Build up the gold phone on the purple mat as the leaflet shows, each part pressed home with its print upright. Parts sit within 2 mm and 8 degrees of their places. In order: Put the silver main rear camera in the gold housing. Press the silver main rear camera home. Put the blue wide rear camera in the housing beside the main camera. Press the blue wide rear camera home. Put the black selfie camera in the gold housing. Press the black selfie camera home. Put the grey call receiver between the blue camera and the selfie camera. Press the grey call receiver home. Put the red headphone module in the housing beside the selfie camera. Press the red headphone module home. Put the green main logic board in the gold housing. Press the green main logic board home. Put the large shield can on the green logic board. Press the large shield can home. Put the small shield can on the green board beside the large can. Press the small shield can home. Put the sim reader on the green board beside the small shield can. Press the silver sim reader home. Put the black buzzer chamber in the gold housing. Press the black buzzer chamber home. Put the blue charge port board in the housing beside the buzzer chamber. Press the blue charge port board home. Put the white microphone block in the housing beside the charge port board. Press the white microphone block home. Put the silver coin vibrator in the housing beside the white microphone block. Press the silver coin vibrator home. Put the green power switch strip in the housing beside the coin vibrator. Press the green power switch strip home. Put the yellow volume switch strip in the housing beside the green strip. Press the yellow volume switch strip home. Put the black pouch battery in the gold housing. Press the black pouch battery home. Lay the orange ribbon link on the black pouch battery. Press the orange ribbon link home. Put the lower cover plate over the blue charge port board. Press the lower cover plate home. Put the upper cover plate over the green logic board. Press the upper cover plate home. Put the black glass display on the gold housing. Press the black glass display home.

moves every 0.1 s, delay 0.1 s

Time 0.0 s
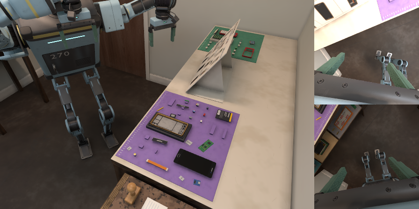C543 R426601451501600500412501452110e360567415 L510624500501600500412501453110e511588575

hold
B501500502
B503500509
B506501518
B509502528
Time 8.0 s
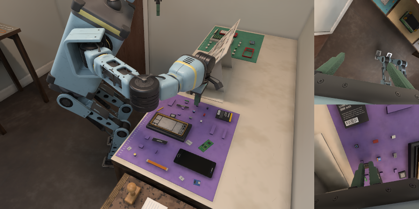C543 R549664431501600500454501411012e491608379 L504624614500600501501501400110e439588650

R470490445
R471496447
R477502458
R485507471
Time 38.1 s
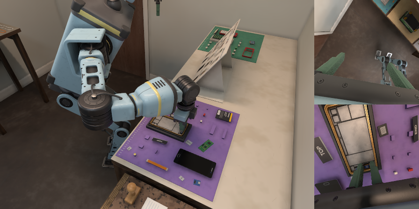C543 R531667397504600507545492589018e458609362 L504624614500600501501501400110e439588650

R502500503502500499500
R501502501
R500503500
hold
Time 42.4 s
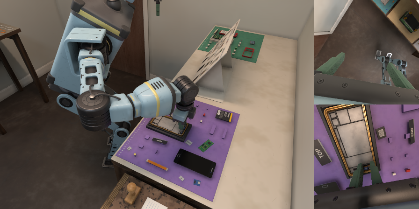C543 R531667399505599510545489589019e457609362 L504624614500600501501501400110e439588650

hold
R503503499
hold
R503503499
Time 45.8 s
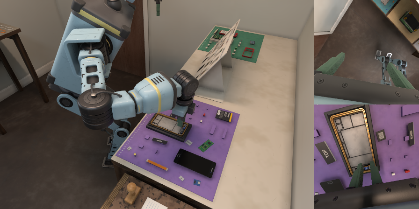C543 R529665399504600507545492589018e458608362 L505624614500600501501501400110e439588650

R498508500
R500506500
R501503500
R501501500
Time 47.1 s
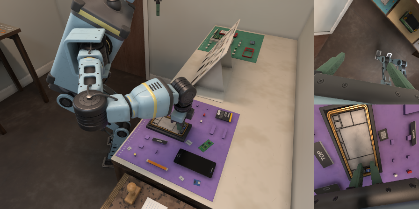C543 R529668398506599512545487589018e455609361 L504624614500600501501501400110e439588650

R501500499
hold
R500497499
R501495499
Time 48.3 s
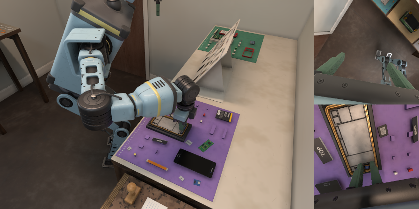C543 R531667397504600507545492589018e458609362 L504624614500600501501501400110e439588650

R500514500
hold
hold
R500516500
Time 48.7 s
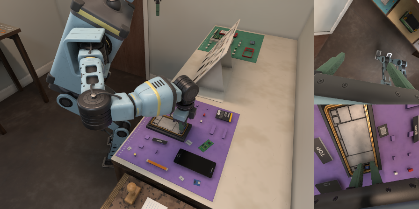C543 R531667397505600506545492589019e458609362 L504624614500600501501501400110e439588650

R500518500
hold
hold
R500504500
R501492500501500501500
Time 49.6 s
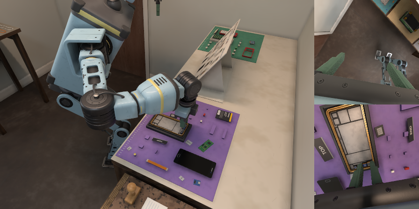C543 R532664399503600504545495589018e461609363 L504624614500600501501501400110e439588650

R504498506
hold
R499500500
hold
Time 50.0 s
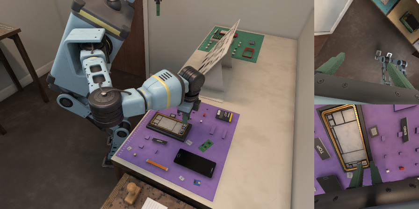C543 R534663402501600501545499589018e465608364 L504624614500600501501501400110e439588650

R499501499
R496503493500503500500
R492506486500506500500
R490507484500507500500
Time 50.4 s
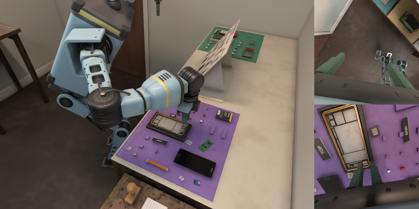C543 R533663400501600501547499588018e464609364 L504624614500600501501501400110e439588650

R490507485500506500500
R494507491500504500500
R498506497
R500505499
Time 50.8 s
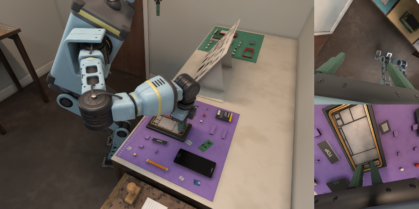C543 R529666394501600501554498584018e458609362 L504624614500600501501501400110e439588650

R500504500
R500502500
hold
hold
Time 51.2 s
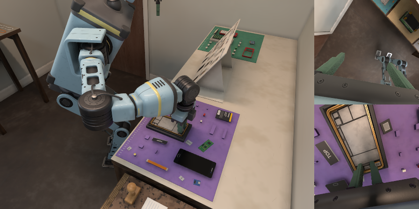C543 R529668394501600501554499584018e458609362 L504624614500600501501501400110e439588650

R501501500500500500494
hold
hold
hold
R500501500500498500500
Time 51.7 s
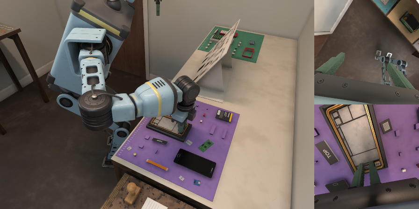C543 R529668394501600501554499584014e458609362 L504624614500600501501501400110e439588650

R500501500500495500500
R499500500500494500500
R499500500500493500500
R500501500500495500500
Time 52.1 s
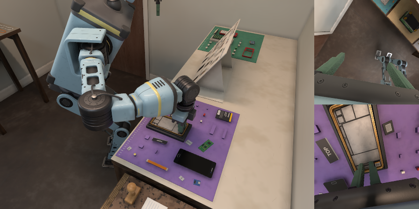C543 R529668394501600501548499588014e458609362 L504624614500600501501501400110e439588650

R500500500500498500500
hold
hold
R500500500500497500500
R500500499500494500500
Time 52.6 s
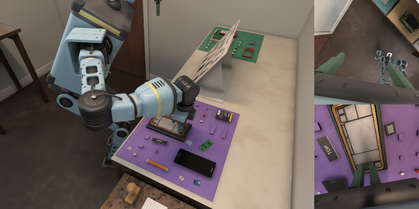C543 R529668394501600501545499589014e458610362 L504624614500600501501501400110e439588650

hold
hold
R500501500500500500505
hold
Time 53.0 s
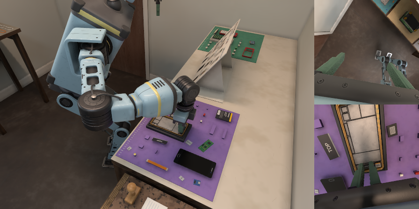C543 R529668394501600501540499591014e458610362 L504624614500600501501501400110e439588650

R500500500
R500497500
R500495501
R503496506503503499500
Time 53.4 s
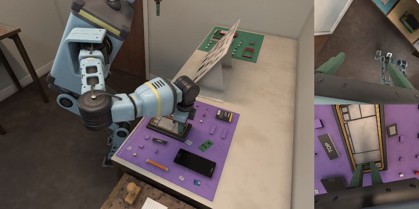C543 R529667394501600501540499591019e458609362 L504624614500600501501501400110e439588650

R506499511506505497500
R505504508
R502507503502501499500
R500510500
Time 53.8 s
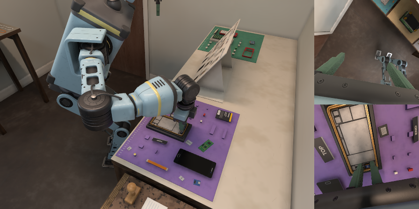C543 R531667397504600506544493589019e458610362 L504624614500600501501501400110e439588650

R500513500e501497499
R500514500e502499501
hold
hold
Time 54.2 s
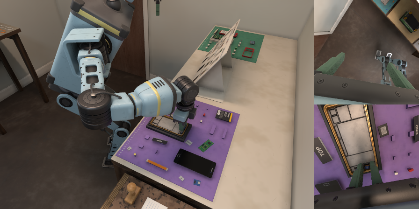C543 R531668397505600506545492589019e458609362 L504624614500600501501501400110e439588650

hold
hold
R500501500
R501490501
R509483506500500500500
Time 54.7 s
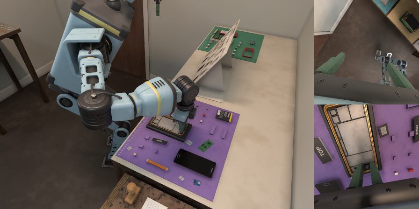C543 R531668397504600506545492589019e458609362 L504624614500600501501501400110e439588650

R517483514499500501500
R528490524498499501500
R538499530497499501500
R541505533497500502500e550497524
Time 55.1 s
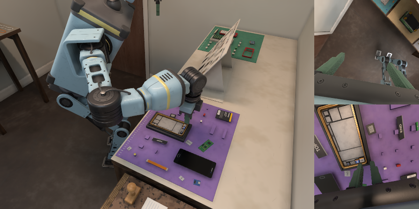C543 R538661403503600505544494589019e468608365 L504624614500600501501501400110e439588650

R540509533498500501500e547497527
R532511526498500500500
R521512517498500500500
R510508508
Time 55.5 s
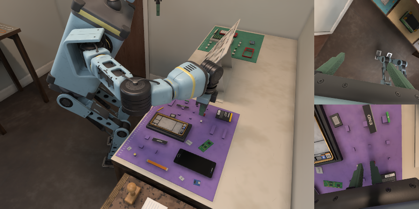C543 R555665417501600501544498590019e488607376 L504624614500600501501501400110e439588650

hold
R500500500
hold
R500501500500500500504
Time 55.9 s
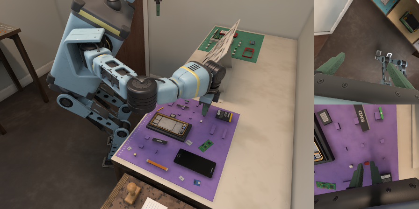C543 R557667419501600500544499590019e491608378 L504624614500600501501501400110e439588650

R500504499
R500508499
R500508500
R500506500
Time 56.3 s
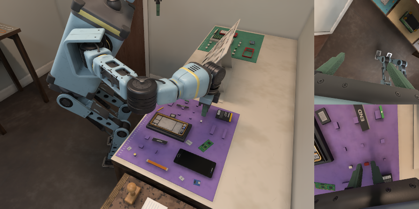C543 R557669419501600500544499590023e491609378 L504624614500600501501501400110e439588650

R500503500
hold
hold
R500500500500500500487
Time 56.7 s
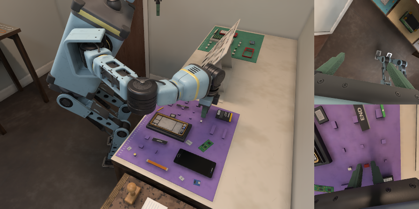C543 R557670419501600500544499590023e491609378 L504624614500600501501501400110e439588650

hold
hold
hold
R501497500
R500491500
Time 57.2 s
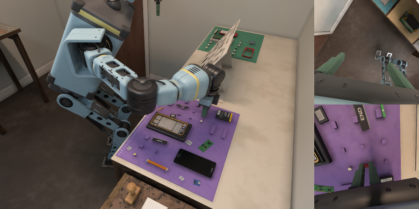C543 R557670419501600500544499590012e491609378 L504624614500600501501501400110e439588650

R498487498500496500500
R493485494500489501500
R487484487500480501500
R480484480500470500500
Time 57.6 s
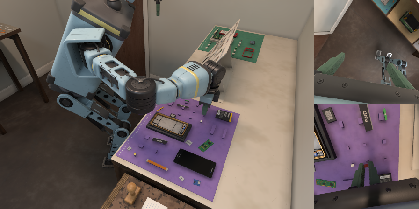C543 R556665418501600500537499593012e489608377 L504624614500600501501501400110e439588650

R474488475500462500500
R471493471500456500500
R469497469500453501500
R468499469500453501500
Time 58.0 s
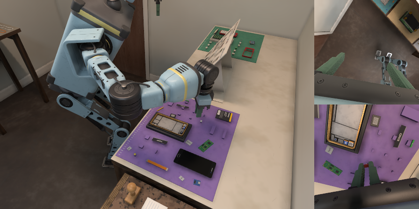C543 R546660407501600500483500598012e477607369 L504624614500600501501501400110e439588650

R469500469500455500500
R471501471500458500500
R477502476500465500500
R484504483500475501500
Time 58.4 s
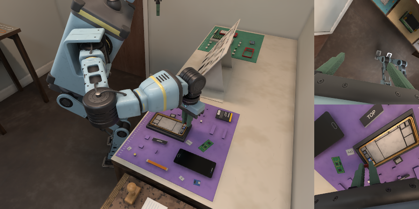C543 R532660393502600500425501566012e460608362 L504624614500600501501501400110e439588650

R491509490500486501500
R496515496500494500500
R499516499
R500511500
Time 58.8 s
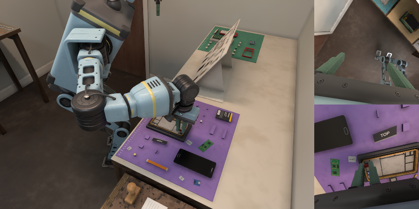C543 R527664388502600501411501545012e454609361 L504624614500600501501501400110e439588650

R501505500
hold
hold
R500500501
R500500502
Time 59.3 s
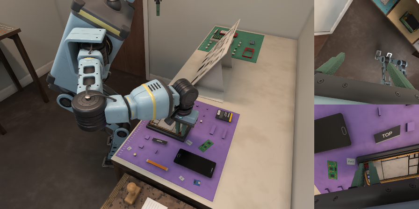C543 R527667388502600501411501545012e454609361 L504624614500600501501501400110e439588650

hold
hold
hold
R500499500
R500498501
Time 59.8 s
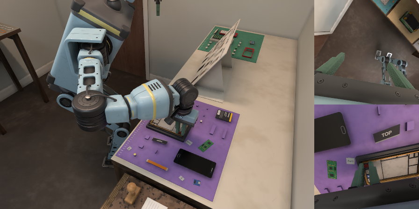C543 R527667389502600501411501545012e454609361 L504624614500600501501501400110e439588650

hold
R500501500
R500502500
hold
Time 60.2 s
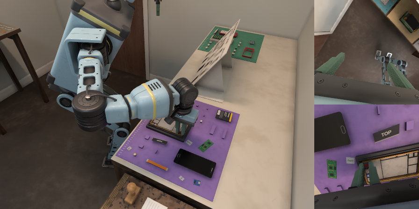C543 R527667389502600501411501545012e454609361 L504624614500600501501501400110e439588650

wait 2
R500499499
R501498499
R501499499
R500501500
